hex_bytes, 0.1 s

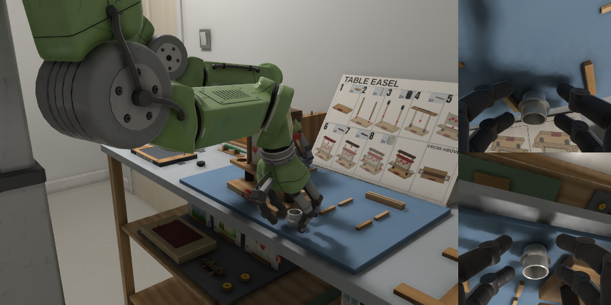R 115 339 681, 22 93 30, -81 0 59, 43, tips 19 -30 146, 18 30 146, -18 29 146, -18 -30 146. L 196 339 1046, 40 91 10, -25 0 97, 43, tips 19 30 147, 18 -30 146, -18 -29 147, -18 29 147. Base. Camera 381, -1 29 96, 100 2 0

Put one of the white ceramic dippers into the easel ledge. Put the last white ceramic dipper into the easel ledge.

80A7FF810800800800A88800800800800800800800800800800800800809801810800800800A8B800800800800800800800800800800800800800800800
